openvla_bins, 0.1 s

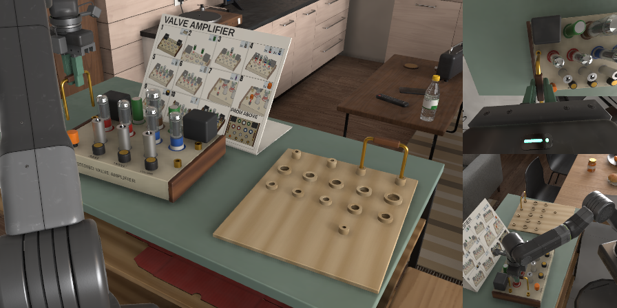R -369 -176 1159, -1 87 49, 89 23 -39, 13. Base. Camera 610, 1 -87 -49

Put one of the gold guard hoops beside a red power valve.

128 131 130 128 128 128 0 128 128 128
